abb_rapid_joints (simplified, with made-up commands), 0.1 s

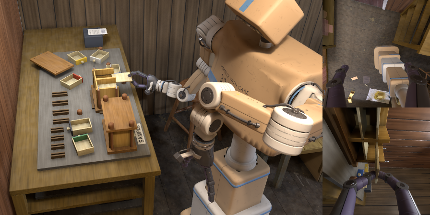R joints -29 25 -1 57 62 18 67, 177 -696 102, 66 -75 4, -3 3 100, 0, tips 0 -7 146, 0 9 146. L joints 115 26 -100 109 -84 21 -98, 359 195 322, 0 0 -100, 0 -100 0, 126, tips 0 75 146, 0 -74 147. Torso joints 651. Base. Camera 863 834 1205, -39 -69 -61, -88 47 4
T_ROB_R: MoveAbsJ [-28.6,24.8,-1.2,56.6,61.9,17.6,66.6], v10, fine, tool0;
T_ROB_R: g_MoveTo 0.0;
T_ROB_R: Set_thumb [0.0,-7.3,145.8];
T_ROB_R: Set_index [0.0,9.0,146.3];
T_ROB_L: MoveAbsJ [114.8,26.1,-100.1,109.1,-83.7,21.2,-97.8], v10, fine, tool0;
T_ROB_L: g_MoveTo 126.1;
T_ROB_L: Set_thumb [0.0,74.6,146.0];
T_ROB_L: Set_index [0.0,-74.1,146.5];
Set_torso [650.9];
Set_base [0.0,0.0,0.0];

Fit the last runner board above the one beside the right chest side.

T_ROB_R: MoveAbsJ [-25.9,25.4,-1.5,55.7,60.3,16.8,65.2], v150, fine, tool0;
T_ROB_R: Set_thumb [0.0,8.1,138.0];
T_ROB_R: Set_index [0.0,-14.0,134.3];
Set_base [0.0,0.1,0.0];
